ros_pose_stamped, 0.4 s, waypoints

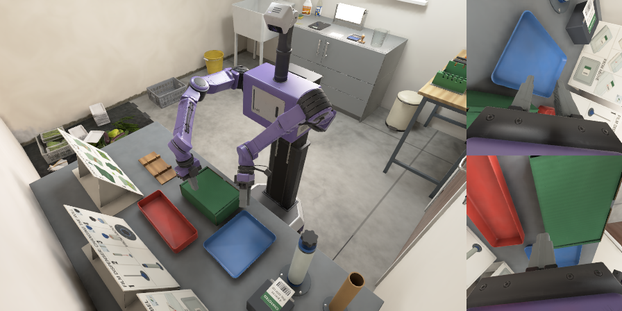R 606 34 167, -1 24 -97, -100 -4 0, 0. L 503 230 145, 51 46 -73, 70 27 66, 38. Base. Camera 986 694 1066, -48 -53 -70, -73 68 -1
right_pose: {position: {x: 0.6060, y: 0.0336, z: 0.1665}, orientation: {x: -0.715, y: 0.688, z: 0.089, w: 0.083}}
right_gripper: {position: 0.0000}
left_pose: {position: {x: 0.5028, y: 0.2302, z: 0.1454}, orientation: {x: 0.489, y: 0.791, z: 0.353, w: 0.103}}
left_gripper: {position: 0.0383}
base: {forward: 0.0000, left: 0.0000, turn_left: 0.000}

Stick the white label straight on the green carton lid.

right_pose: {position: {x: 0.6061, y: 0.0341, z: 0.1661}, orientation: {x: -0.715, y: 0.688, z: 0.089, w: 0.083}}
left_pose: {position: {x: 0.5461, y: 0.3723, z: 0.1173}, orientation: {x: 0.290, y: 0.784, z: 0.535, w: 0.118}}
base: {forward: -0.0003, left: 0.0000, turn_left: 0.000}
